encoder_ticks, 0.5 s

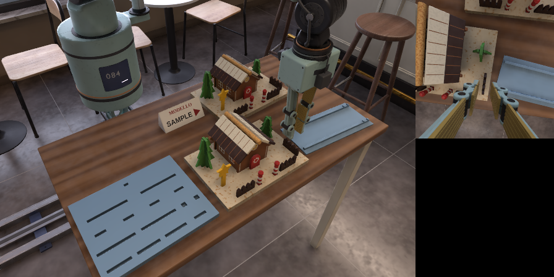R joints -17 47 87 0 45 17, 872 258 105, 2 0 -100, 0 100 0, 29. Torso joints 152. Base. Camera 1289 -323 723, -59 40 -70, 57 82 -1
1854,2584,3040,2045,2558,2243,29,152,0,0,2048

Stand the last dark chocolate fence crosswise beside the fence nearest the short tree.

1848,2502,3046,2047,2642,2247,104,152,0,0,2048
